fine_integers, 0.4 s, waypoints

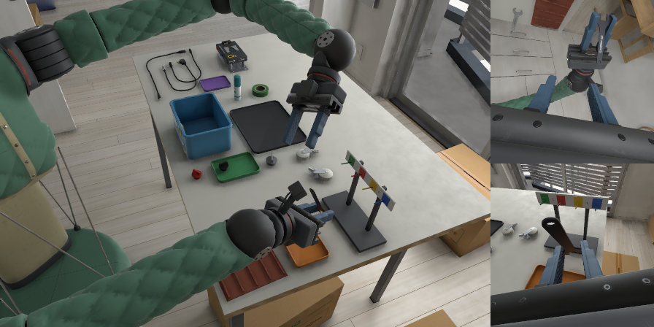R 900 288 160, 29 87 -40, 96 -24 17, 27. L 811 331 284, 11 -82 -57, 91 -15 39, 50. Camera 1038 -206 767, -40 60 -69, 83 56 0
89991,28763,16009,-16875,-14756,-12728,2654,81139,33133,28384,18273,12670,-5378,4984

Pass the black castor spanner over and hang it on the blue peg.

95185,33929,13046,-22243,-13050,-9738,66,81104,33190,28337,18277,12664,-5383,4984
